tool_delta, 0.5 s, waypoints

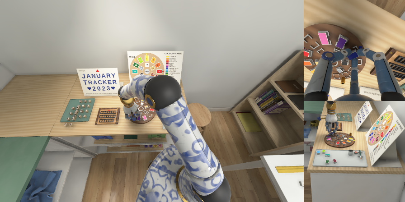R -134 705 363, 1 100 0, -99 1 13, 18, tips 0 -17 146, 14 8 146, -16 9 146. Base. Camera 745, 0 82 57, 100 0 0

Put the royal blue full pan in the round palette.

R502501506500500500485t500504498i498499499m504495498 B500500500
